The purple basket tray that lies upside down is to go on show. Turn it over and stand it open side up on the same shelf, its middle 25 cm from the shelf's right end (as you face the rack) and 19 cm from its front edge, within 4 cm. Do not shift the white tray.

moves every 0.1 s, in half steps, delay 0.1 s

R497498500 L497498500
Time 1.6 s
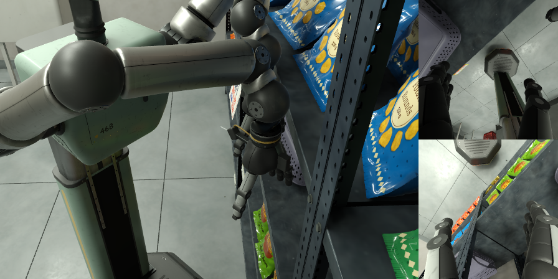C538 R524656401499600500569500573126t500425645i523574647m500574647r477574647e455568373 L527656449500600499431499428126t500576645i523426647m500426647r477426647e532554520

R495500503503500497500t500503500i500496500m500496500r500496500 L490498500502500501500
R495504509509500492500t500507500i500493500m500493500r500493500 L480496502503502505500e509506492
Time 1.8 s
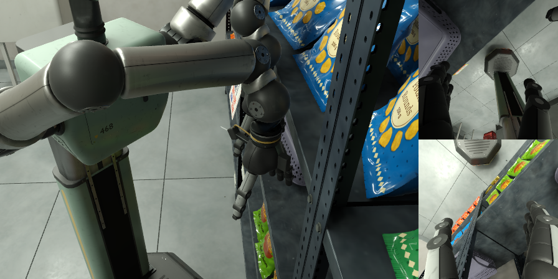C538 R524656401500600501569500573126t500425645i523573647m500573647r477573647e455568373 L526656449499600499431499428126t500576645i523426647m500426647r477426647e532554520

R493508515516500487500t500510500i500491500m500491500r500491500 L469492503506502508500e516512490
R492510519520500485500t500510500i500490500m500490500r500490500 L461490504510502510500e513508487
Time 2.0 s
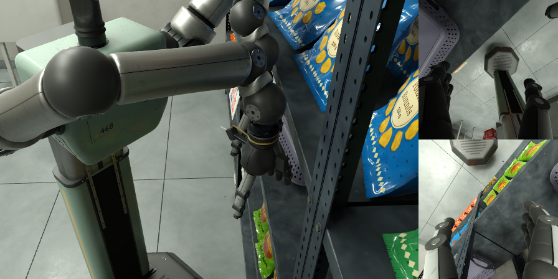C538 R524657403503600505569494572120t500430646i523568647m500568647r477568647e454569369 L524655449497600501430499428126t500576645i523426647m500426647r477426647e533555520

R490512528525500482500t500502501i500499500m500499500r500499500 L454488506511504512500e513506485
R492514535529500477500t500509502i500496501m500496501r500496501 L448484509511504515500e514508483
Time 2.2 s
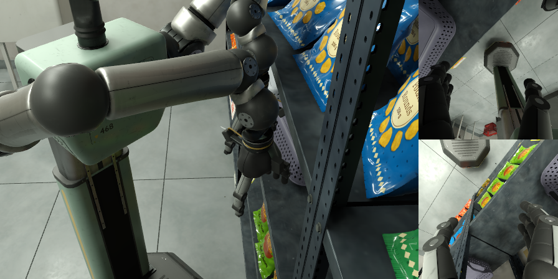C538 R523659405509599513568485572108t500436646i523562647m500562647r477562647e451572363 L520654450493600505430499429126t500576645i523426647m500426647r477426647e534556518

R492518538530498476500t500498499i500499499m500499499r500499499 L445482509513504516500e511506483
R492520540529498477500t500501498i500497499m500497499r500497499 L447480511514504514500e503498481
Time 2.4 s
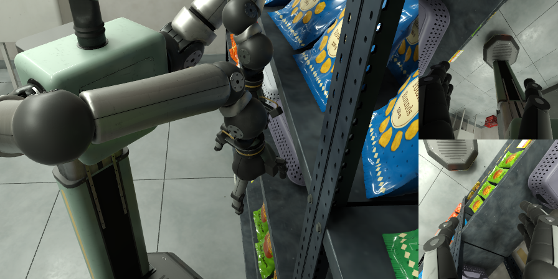C538 R523660410518596524566471569107t500437647i523562647m500562647r477562647e447577355 L514652451488599509429498430126t500576645i523426647m500426647r477426647e535556517

R491524545529498477500t500501498 L450474513514502514500e497492482
R492526548529498477500t500507501i500497501m500497501r500497501 L452470514514502514500
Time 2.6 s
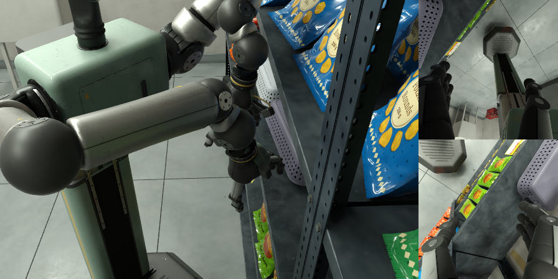C538 R522663415525591534563458566105t500437645i523560647m500560647r477560647e443583348 L509650452483597515428498431126t500576645i523426647m500426647r477426647e536556515

R495528553530496476500t500517501i500491501m500491501r500491501 L452468514514502514500
R497530557529496477500t500499500i500499500m500499500r500499500 L456466513514500511500
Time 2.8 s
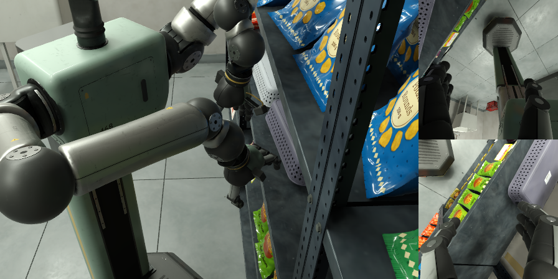C538 R522666420532584544558446561100t500440646i523558647m500558647r477558647e441590343 L503647454478595520427498431126t500576645i523426647m500426647r477426647e535555515

R499536564528496476500t500496498i500503499m500503499r500503499 L460462514514498511500
R501538571526498475500t500493498 L462458515512498510500
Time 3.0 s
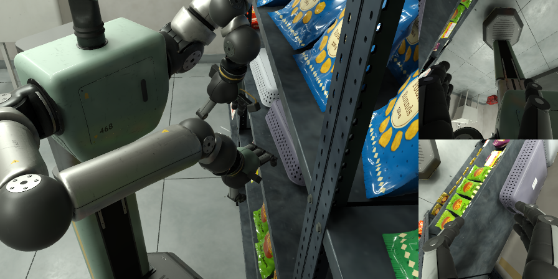C538 R522669427538575553552435555094t500444646i523556647m500556647r477556647e439599339 L499643456474593525428499431126t500576645i523426647m500426647r477426647e534554514

R502544582527498473500t500497499e505598494 L463456516512498510500e491494498
R507544589526500472500i500501500m500501500r500501500e513604506 L467454514511496509500e495498503
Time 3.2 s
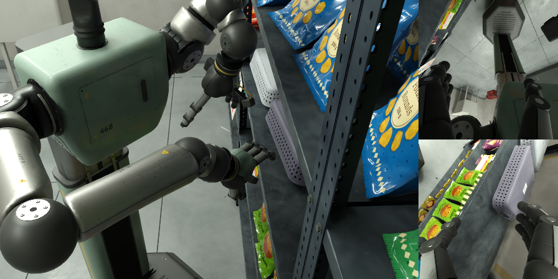C538 R523673435545565561545425548101t500440645i523559646m500559646r477559646e439609337 L495638457471591529428499430126t500576645i523426647m500426647r477426647e533553514

R513542591524504471500e519610518 L471452513508494509500
R518538591523508472500 L473450514508492509500
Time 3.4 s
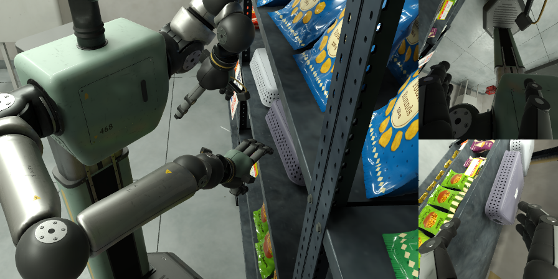C538 R524677445551554566537416540102t500439645i523559646m500559646r477559646e441620338 L492633459467589532429500429126t500576645i523426647m500426647r477426647e532553515

R523536592523512472500 L476448514506492508500
R525530589522516474500 L477448512505490507500
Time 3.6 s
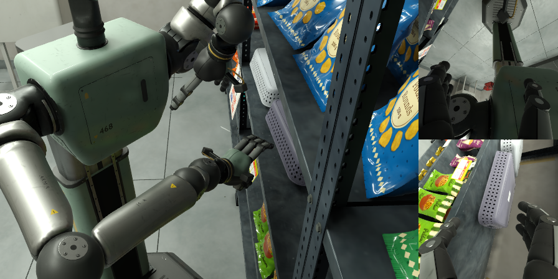C538 R527681455559543569529410531103t500439645i523560646m500560646r477560646e443632341 L489628460463587533432499427126t500576645i523426647m500426647r477426647e532553518

R526528584520518475500e518616567 L478448511503490505500
R531524575518516478500e517600574 L483454512502490504500
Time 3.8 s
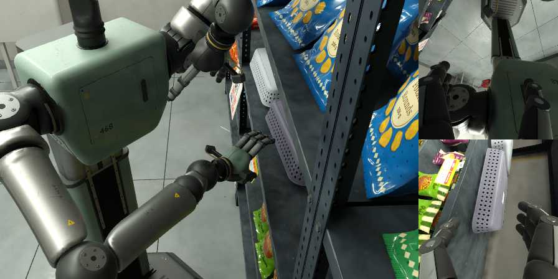C538 R530684465567531568523405522103t500439645i523560646m500560646r477560646e445646347 L487622462460586533435499424126t500576645i523426647m500426647r477426647e531553521

R531522562514514483500e515580570 L487460510502490504500
R528520551510510488500e514558561 L489466507502490504500
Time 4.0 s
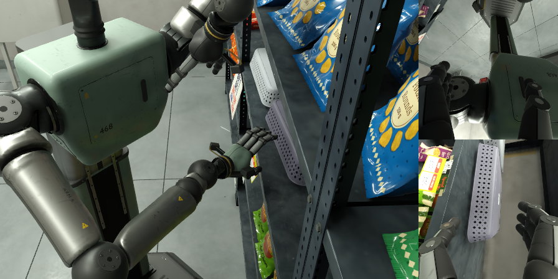C538 R534686472572522565517402514103t500439645i523560646m500560646r477560646e447657355 L486617463458585532438498422126t500576645i523426647m500426647r477426647e530554523

R523516535505506491500e513536547 L491476505500494503500
R518512522502504494500e509522533 L490482502500496503500
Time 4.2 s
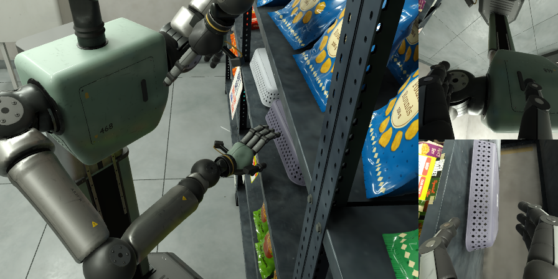C538 R538688477575517564514402511103t500439645i523560646m500560646r477560646e449664362 L485614464456584530440498420126t500576645i523426647m500426647r477426647e530555526

R510508513e507510519 L492488501
R501502506 L494496501500498500500
